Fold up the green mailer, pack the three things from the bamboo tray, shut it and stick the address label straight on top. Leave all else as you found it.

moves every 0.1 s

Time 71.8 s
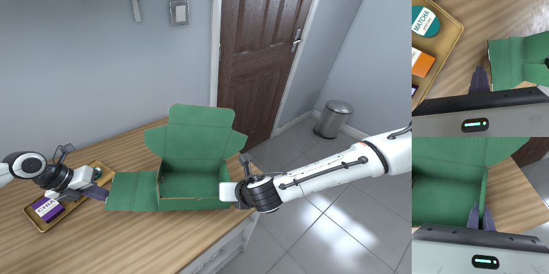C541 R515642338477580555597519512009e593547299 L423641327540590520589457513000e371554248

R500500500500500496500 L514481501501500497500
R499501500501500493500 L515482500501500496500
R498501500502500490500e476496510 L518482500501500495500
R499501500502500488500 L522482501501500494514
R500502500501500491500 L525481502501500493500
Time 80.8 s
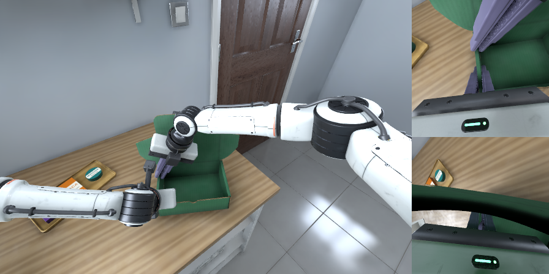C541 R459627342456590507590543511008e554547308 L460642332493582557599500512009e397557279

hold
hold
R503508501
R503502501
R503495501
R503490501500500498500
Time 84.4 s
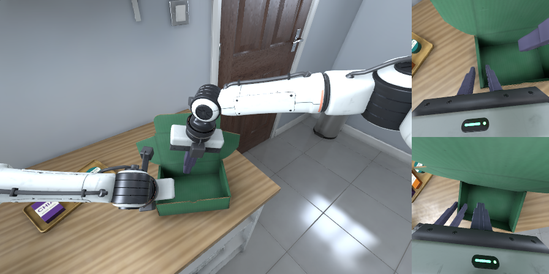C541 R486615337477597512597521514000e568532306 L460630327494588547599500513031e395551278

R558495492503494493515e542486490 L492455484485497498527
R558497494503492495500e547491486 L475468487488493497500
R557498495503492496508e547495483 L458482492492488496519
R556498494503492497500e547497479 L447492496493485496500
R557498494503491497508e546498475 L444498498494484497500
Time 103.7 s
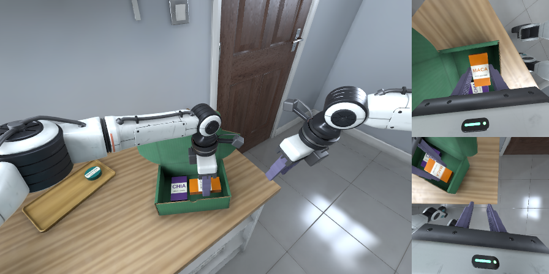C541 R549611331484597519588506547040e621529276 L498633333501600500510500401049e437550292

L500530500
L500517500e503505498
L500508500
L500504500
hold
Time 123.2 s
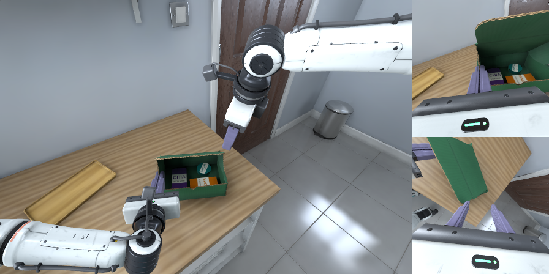C541 R515588346492596527534477591065e589516298 L461622339488536593599499513002e398574271

R479494500487470490500
R474497500489473491503
R464504500493480494500e451503512
R463507500496488496500
R478505500499495498500
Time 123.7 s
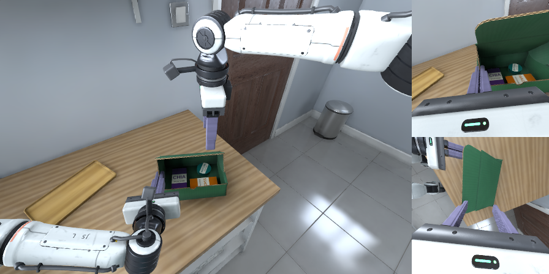C541 R499588346499600507490493599075e565518304 L461622339489536593599499513002e398574271

R492502501500499500500
hold
hold
R501506501501500500504
R502512500500499500505
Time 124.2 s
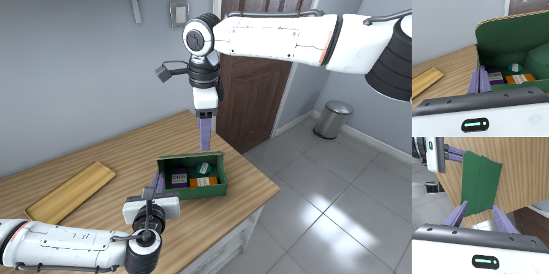C541 R497589346499600507489493599075e563519305 L461622339489536593599499513002e398574271

R502515497
R502514495
R502514494
R502515494
R502517495
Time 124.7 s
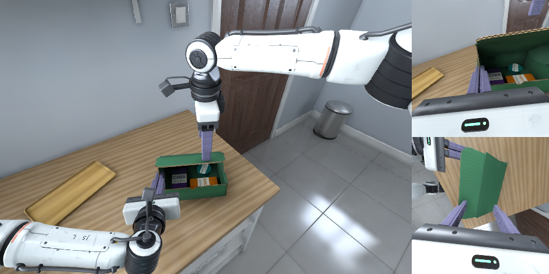C541 R497596344499600506488494599080e565523305 L461622339489535593599499513002e398574271

R501518496e502502500
R501518498e502503500
R501517500500500499497
R501516502495500499500
R501515504490500498496
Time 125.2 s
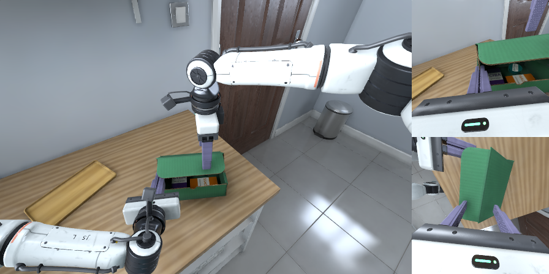C541 R497604343499600502488498599080e564526306 L461622339489535593599499513002e398574271

R500515505486500498500
R500514505486500498500
R500512506495500499490
R500510506506500500474
R500509508512501501500
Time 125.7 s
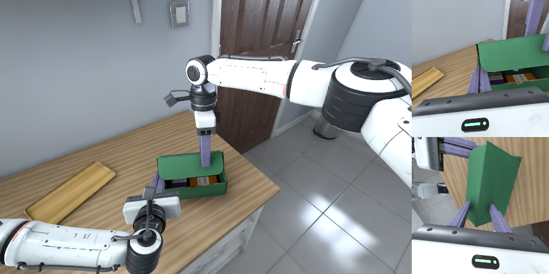C541 R497609345502599488488512599056e555533307 L461622339488535593599499513002e398574271

R500509507514501502500
R500510508511500502500
R500510506506500501500
hold
hold
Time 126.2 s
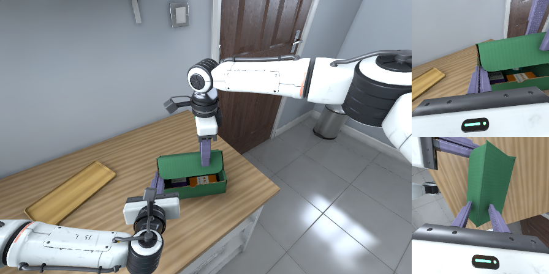C541 R497610346499600501487499599052e561531307 L460623340487534593599501514002e399575272

hold
hold
hold
hold
hold
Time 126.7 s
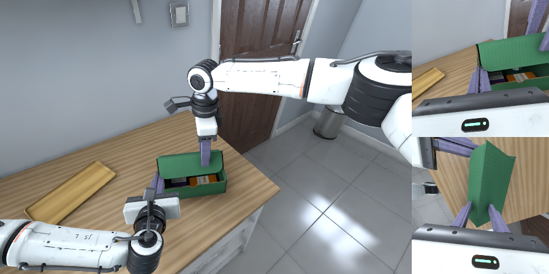C541 R497610346499600501487499599052e561531307 L460623340487535593599501514002e399575272

hold
hold
hold
hold
hold
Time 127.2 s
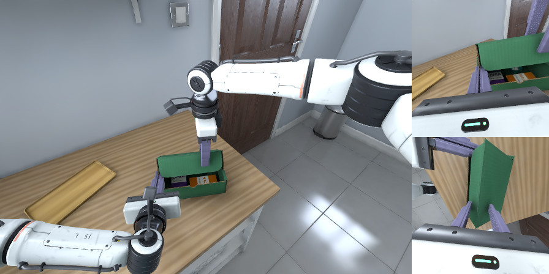C541 R497611347499600503487497599051e561531307 L461622339487535593599500514002e399575272

hold
R501504499496499499512e493500500
R501503498491498498525
R501502497489497498500
R500501497490497498500
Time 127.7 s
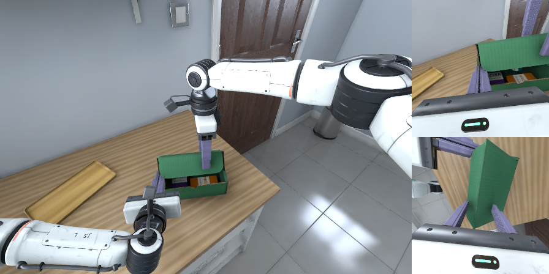C541 R497611346501600492484508598076e556533307 L461622339488536593599499513002e398574271

R499498498495498499500
R499500499499499500492 L499500500500500499512
R500501501503500501500
R500502502505500501500 L500500498
L500496490501500500500
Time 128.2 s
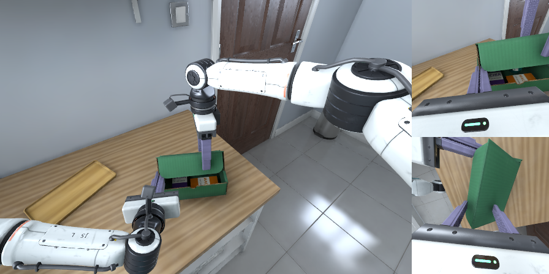C541 R497611346501600491482509598076e555533307 L461622339489536592599499513002e398574271

R500500500501500500500 L500493480501500500513
L499491475
L495489475500500500510e493499495
L479486483498501503500e479485491
R499501501501500500490 L465485493495503507504e467472486
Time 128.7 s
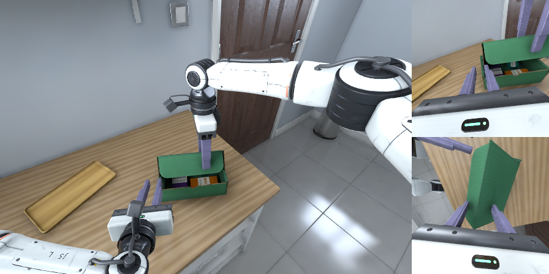C541 R497611346501600492482508598069e555533307 L457616327489537592599501512025e392572268

R499502502503500500490 L469486500490505513500
R499503502505500501493 L479488504485508519504
R500503504507500502500 L485489507482510523500
R500503504507500502490 L485489508481510525504e496462508
R500503504506500501500 L484489509480510526500e502459512
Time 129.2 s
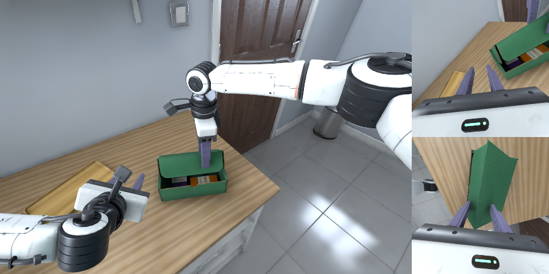C541 R496612347499600502483498598053e560531307 L445609329485557581593537491037e382552266

R500503503505499501500 L483488509479511527505
L483488507478512527500
R500502501501500500500 L484488507478512527504
L484489508479511527500
L485490507481510525500
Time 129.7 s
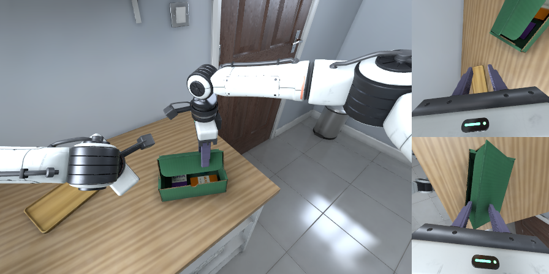C541 R496612348499600506482494598050e561531307 L436602334467573559559565452046e388534273

L490494504488506516500
L496498502495502506500
hold
hold
L500500500
hold
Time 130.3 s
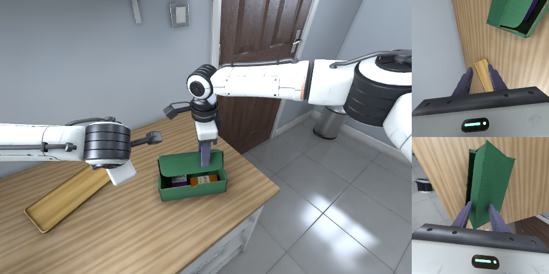C541 R496612348499600506482494598050e561531307 L433600335459574553546567442046e392531276

R500502502500500500503 L495501499
R501501502499500500500 L473503496497501498500e478498480
R502502502 L450506493494501496500e459497460
R503507499506501500500 L440507490494500495500e457501451
R503514495514501502500 L439506490494500495500e462503448
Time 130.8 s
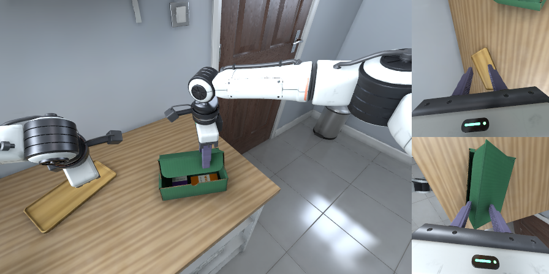C541 R497613347498599512483488598054e563530307 L411603331464581547549559436046e378530261

R503516493517500503500e520490497 L439506490493500495500
R503516492515500502505 L439506490493500495500
R502517492513500502500 L439506490494500495500
R501516493510500502509 L439506490494500496500
R501509495500500500500 L439506489495500497500
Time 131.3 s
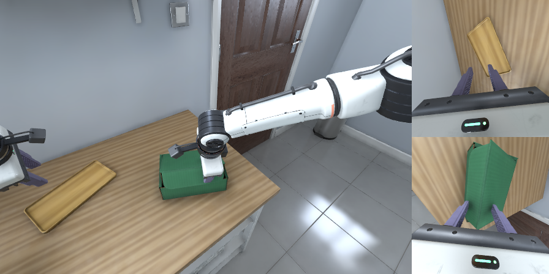C541 R498622343494593536484463592070e570528306 L377606326473589537554546430046e365534235

R500502498491500499510 L440506487497500498500
R500499497488500498500 L440506485
R500498495488500498512 L441505483
R501499494488500498500 L441505482
R501500494489500498497 L441505482501500502500
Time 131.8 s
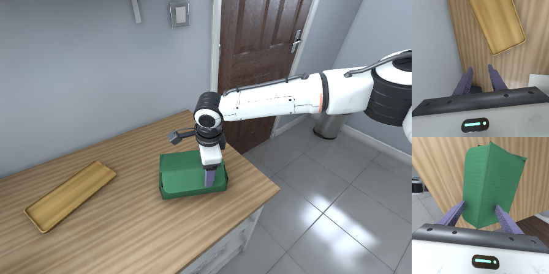C541 R498621341497599516483484597092e568530306 L344609316474590536555544429046e362538219

R501501492491500498500 L441505482
R501503491493500499500 L441505481502500502500
R501507493 L441505482
R502512495498500499500 L441506482501499502500
R501514496e496505501 L442505482501500502500
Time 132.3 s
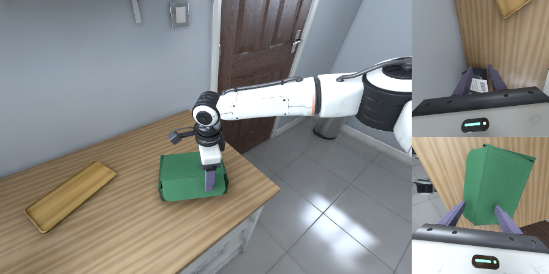C541 R499624338499600507483493598089e566533307 L311612306471588538554547431046e362540213

R501514497e496505501 L442505482502500502500
R501513499e499504500 L443505482
R501512499500500500503 L448505483e500500525
R501508500 L467503490501500501500e500500520
R501508500 L486500497e500500508
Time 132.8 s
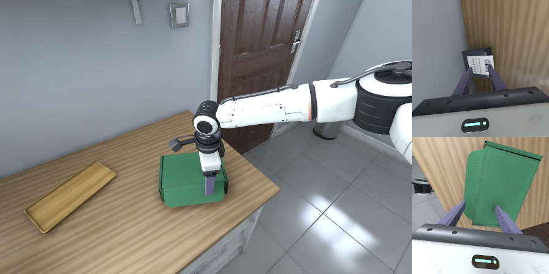C541 R499628338498600508483491598089e565534307 L287614298471587540554550432046e362541222

L496501500e500500502
R501506500498500500503 L499501502499500501500
R501506500
hold
hold
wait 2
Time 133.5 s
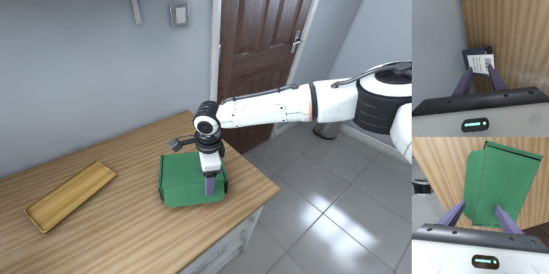C541 R499628338498600509483491598091e566534307 L286614298470587540553550432046e362540223

hold
hold
L500501501
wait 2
R501497500498500499504 L524499508499500499497
R501487500498500499509 L547497516499500499495
R500479500 L556494518499500500500
